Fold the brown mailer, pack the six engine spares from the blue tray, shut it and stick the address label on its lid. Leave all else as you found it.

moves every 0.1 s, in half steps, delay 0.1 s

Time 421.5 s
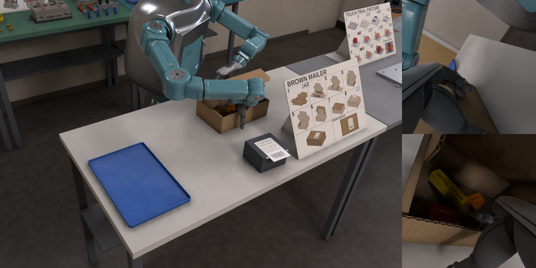C537 R550719563500600496493504600077t515502625i521592626m504594626e486668541 L532712607491594468584524548073t515497624i521409625m504409625e579686698

R499500494503500501500t500496500i500503500m500503500
R501502493503500501500t500496500i500504500m500503500
R501502493t500497500i500504500m500504500
R501502493502500499500t500496500i500504500m500504500
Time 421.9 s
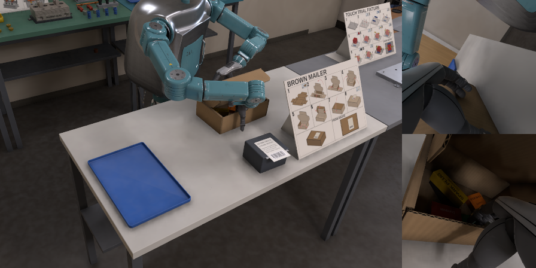C537 R550719561500600498493502600087t515496625i521598626m504597626e486668541 L532712607491594468584524548073t515497624i521409625m504409625e578686698

R501502493504500498500t500497500i500503500m500504500
R501502493503500501500t501496499i500504499m500504499
R500502496503500501500m500504499
R500500496t500496499i500503499m500504500
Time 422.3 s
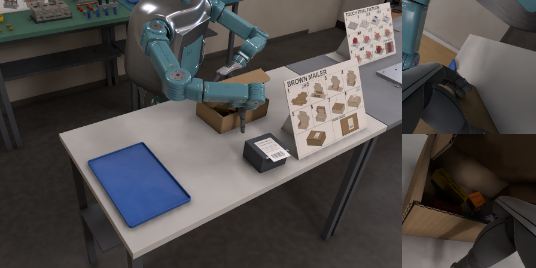C537 R550719560500600500493500600095t515492624i521603625m504602626e486669541 L532712607491594468584524548073t515497624i521409625m504409625e578686698

R501502493503500501500t500497499m500503500
R502506495
R499510498
R499510498
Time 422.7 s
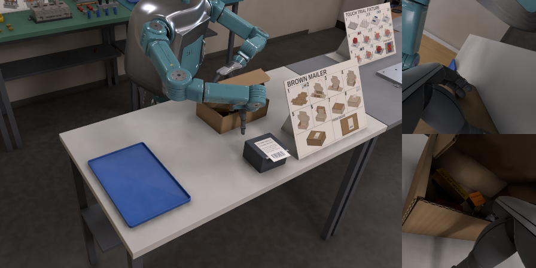C537 R550720559500600502493498600096t515488623i521605624m504606625e487669541 L532712607491594468584524548073t515497624i521409625m504409625e578686698

R500510500
hold
hold
Rm500500501
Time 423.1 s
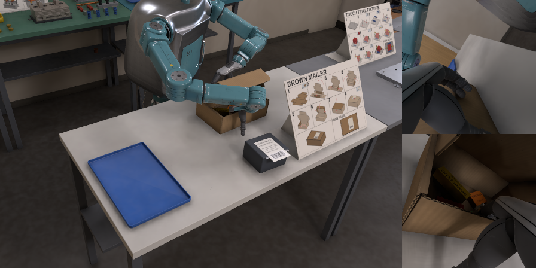C537 R550721559500600503493497600096t515488623i521605624m504607625e487669541 L532712607491594468584524548073t515497624i521409625m504409625e578686698

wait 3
R497508504498500501500
R494508505m500500501
R495510507498500501500
R493510508
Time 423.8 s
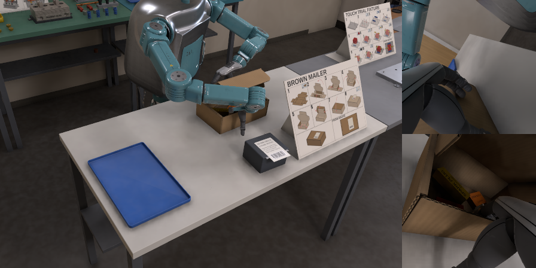C537 R550721560500600504493496600096t515488623i521605624m504605625e486670541 L532712607491594468584524548073t515497624i521409625m504409625e578686698

R493510508501500502500
R493510508
R493510508m501503501
R493510508498498501500m501503500
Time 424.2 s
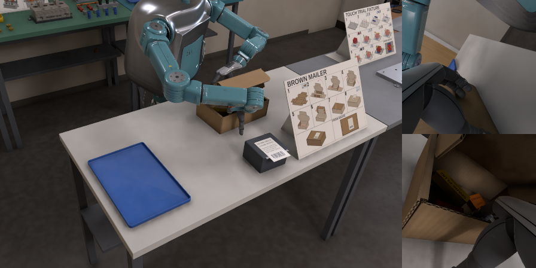C537 R549721561500600506494494600096t515488623i521605624m503605626e485670541 L532712607491594468584524548073t515497624i521409625m504409625e578686698

hold
hold
hold
hold
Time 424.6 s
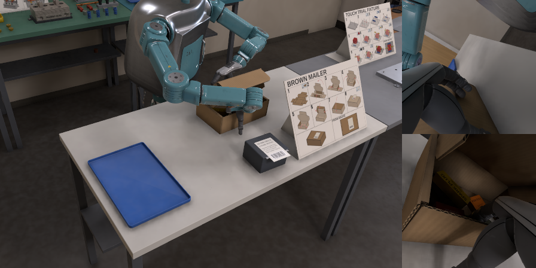C537 R548721562501600507493493600096t515488623i521605624m504607625e484671541 L532712607491594468584524548073t515497624i521409625m504409625e578686698

hold
R498496501m501500501
R500488500t500502501i500498501m501496501
R502486499496500500500
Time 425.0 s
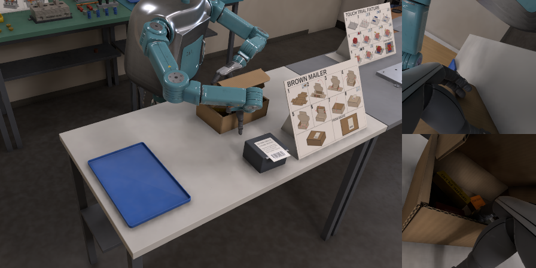C537 R548721562500600506493494600096t515488623i521605624m505608626e484670541 L532712607491594468584524548073t515497624i521409625m504409625e579686698

R504490500494500501500t500504501m500497499
R506494499494500501500i500497501m499496500
R506498499493500499500t500505501i500495501m499496500
R506498499493500499500i500495500m500495500
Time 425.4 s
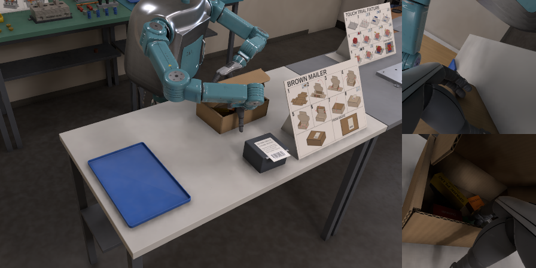C537 R549719562500600502493498600096t515492624i521602625m504602626e485669541 L532712607491594468584524548073t515497624i521409625m504409625e579686698

R506496499494500501500t500505502i500498501m500499500
R506498499496500500500t500499500i500501500m500499500
R507498501495500498500t500501500i500497500m500496500
R510498502493500499500t500500499i500497499e507488501
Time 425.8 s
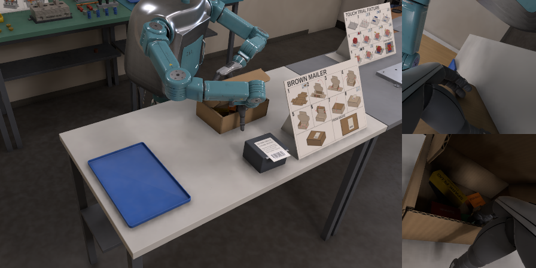C537 R550718561500600498493502600088t515496625i521599626m504600626e486668541 L532712607491594468584524548073t515497624i521409625m504409625e578686698

R511498504494500501500t500504499i500496499m500496500
R511498504496500500500i500497500m500496500
R510500502t500504500i500495500m500495500
R509500505t500505500i500495500m500495500
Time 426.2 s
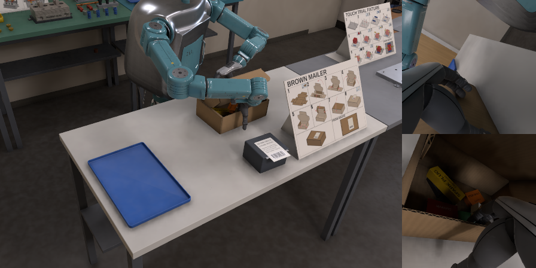C537 R552718562500600494493506600080t515499624i521594625m504594626e488667541 L532712607491594468584524548073t515497624i521409625m504409625e578686698

R509500509t500505500i500496500m500495500
R512500512t500504500i500497500
R518500514t500505500i500496500
R523500516t500513500i500491500m500496499
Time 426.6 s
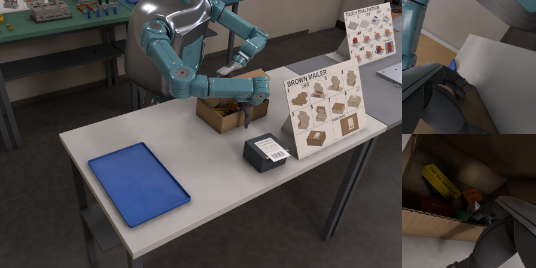C537 R555718564500600493493507600069t515504624i521589626m504588626e490667542 L532712607491594468584524548073t515497624i521409625m504409625e578686698

R524500517t500502500i500499500m500499500
R521500516t500497500i500503500m500501500
R520500515
R513500509
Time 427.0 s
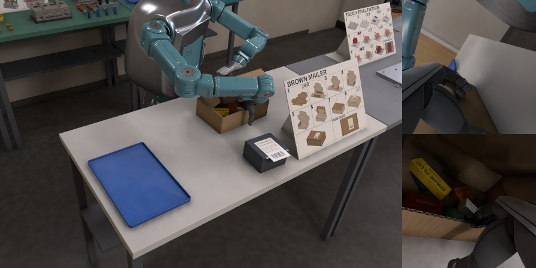C537 R559718567500600493493507600062t515509625i521585626m504587625e495667545 L532712607491594468584524548073t515497624i521409625m504409625e578686698

R504500505
hold
hold
R496504495
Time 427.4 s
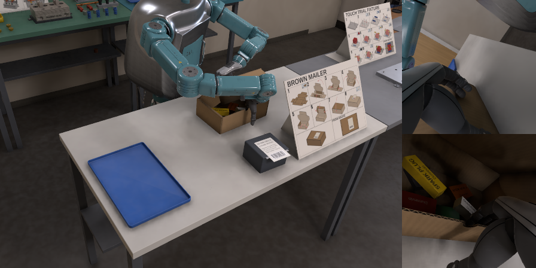C537 R561718568501600493493507600066t515506625i521587626m504588625e496667546 L532712607491594468584524548073t515497624i521409625m504409625e578686698

R492506493
R495508494
R498510496
R500510500
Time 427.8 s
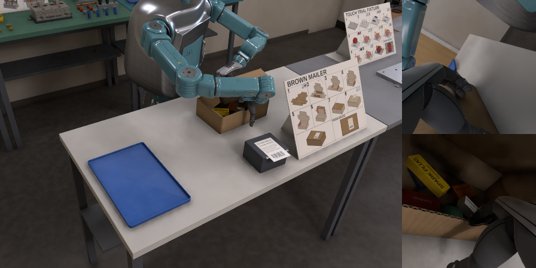C537 R560719567501600493493507600066t515506625i521587626m504588625e495668545 L532712607491594468584524548073t515497624i521409625m504409625e578686698

R500510500
hold
hold
hold
R499494498
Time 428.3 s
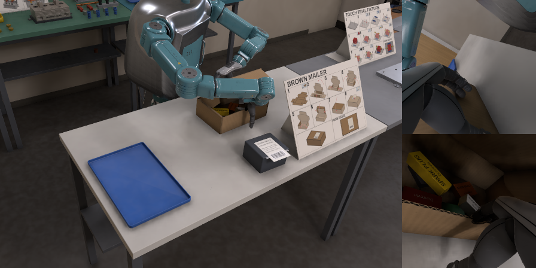C537 R560721567501600494493506600067t515506625i521588625m504588625e496669546 L532712607491594468584524548073t515497624i521409625m504409625e578686698

R497488499
R497490499
R496496497
R499504498
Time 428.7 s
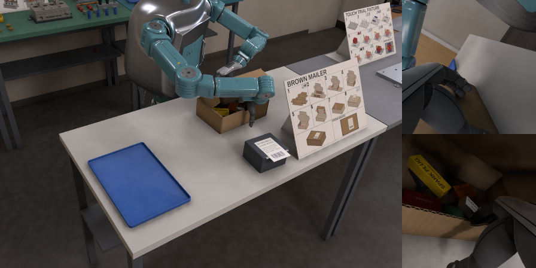C537 R559719567501600493493507600066t515506625i521588625m504588625e495668545 L532712607491594468584524548073t515497624i521409625m504409625e578686698

R500508500
R500510500
R500512500
R500514500
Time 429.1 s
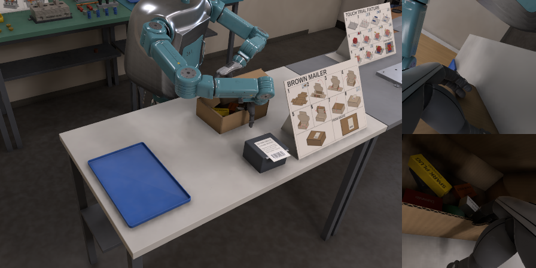C537 R560720567501600494493506600066t515506625i521587625m504588625e495668545 L532712607492594468584524548073t515497624i521409625m504409625e578686698

hold
R499512498
hold
hold
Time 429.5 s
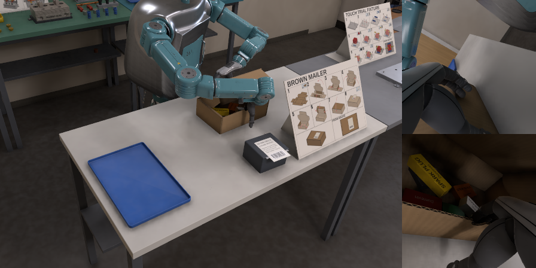C537 R560720567501600495493505600066t515506625i521587625m504588625e495669545 L532712607491594468584524548073t515497624i521409625m504409625e578686698

R496512500
R491512500
R489512501i501501500
R487512502
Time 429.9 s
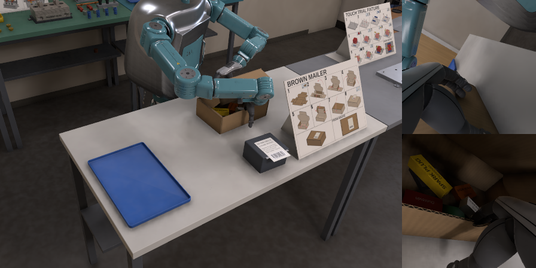C537 R559720567501600495493505600066t515506625i520586625m504588625e494669545 L532712607491594468584524548073t515497624i521409625m504409625e578686698

R487514502498498501500i502503500
R487514502
R486512502499500503500
R486512502i503504501
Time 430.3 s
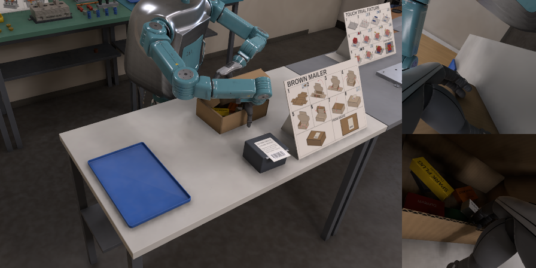C537 R557720568501600495493505600066t515506625i520586625m504588625e493669544 L532712607491594468584524548073t515497624i521409625m504409625e578686698

R492512502498498501500
hold
hold
hold
R501500502494498501500e504488500
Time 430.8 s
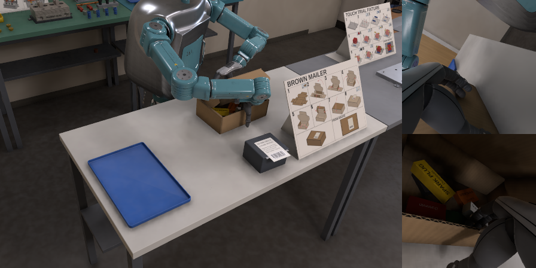C537 R556720568501600496493504600067t515506625i522588626m504588625e491669544 L532712607491594468584524548073t515497624i521409625m504409625e578686698

R508488503491494500500
R519488502493492499500
R526492499493490499500i499499500
R527498496491488500500i498498499
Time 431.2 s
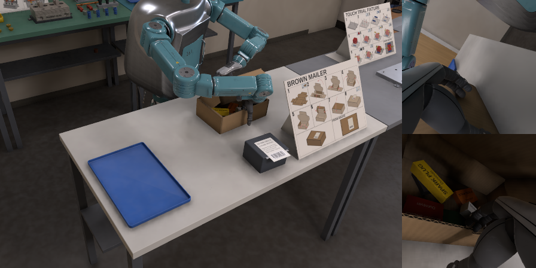C537 R558718568501600493490507599068t515506625i523590626m504588625e494667545 L532712607491594468584524548073t515497624i521409625m504409625e578685698

R527500496493488499500
R517506499
R506512499497498499500
R500514500
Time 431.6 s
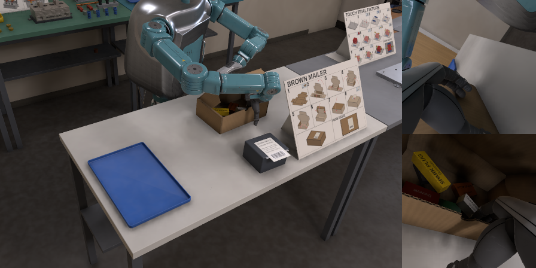C537 R563718567502599489483512598067t515506625i521588625m504588625e500666549 L532712607491594468584524548073t515497624i521409625m504409625e578685698

R500512500
R500508500 L500500500
hold
hold
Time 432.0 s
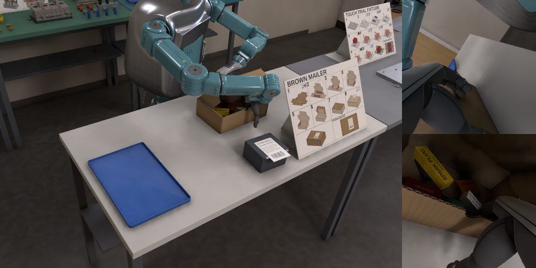C537 R563721567502599488482512598067t515506625i521588625m504588625e501667549 L532712607491594468584524548073t515497624i521409625m504409625e578685698

hold
R496500497
R493500495
R489500496503500501500
R491502500
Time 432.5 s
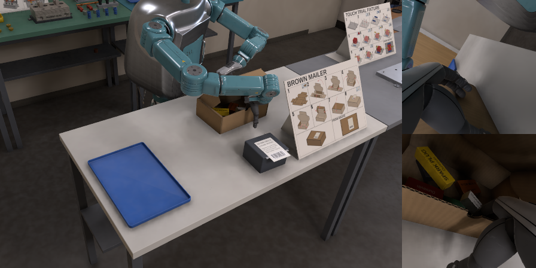C537 R562721567502599488482512598067t515506625i521588625m504588625e499667548 L532712607491594468584524548073t515497624i521409625m504409625e578685698

R491502500503500501500
R489502501
R489502501503500501500i501500501
R492500502
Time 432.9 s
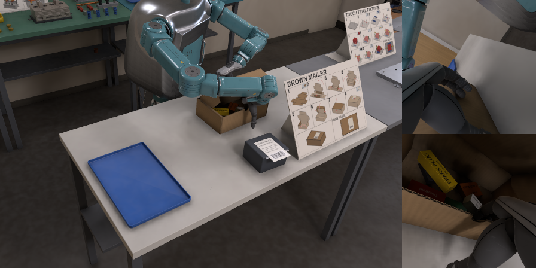C537 R560721567502599490482511598067t515506625i521588625m504588625e498668547 L532712607491594468584524548073t515497624i521409625m504409625e578685698

R491500500503500501500
R489502501504500500500
R489502501
R492500502503500501500
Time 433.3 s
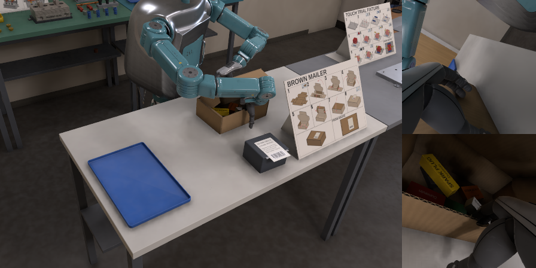C537 R558721567501600492483508598067t515506625i521588626m504588625e496668546 L532712607491594468584524548073t515497624i521409625m504409625e578685698

R496500500i500499499
hold
hold
hold
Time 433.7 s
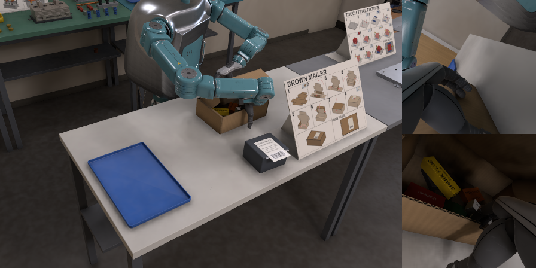C537 R557721567501600493483507598066t515506625i521587625m504588625e495669546 L532712607491594468584524548073t515497624i521409625m504409625e578685698

R503486496507500501500
R504472494514504502500
R500464487521508503500i500501500
R493466481528510502500
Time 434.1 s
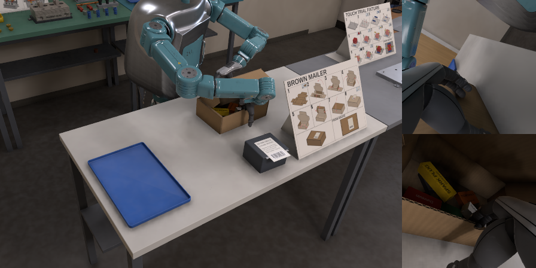C537 R557716566500600503486497599066t515506625i521587625m504588625e495668546 L532712607491594468584524548073t515497624i521409625m504409625e578685698

R487470477530510503500
R484472476533510504500
R486472476533506504500
R491472471529502504500
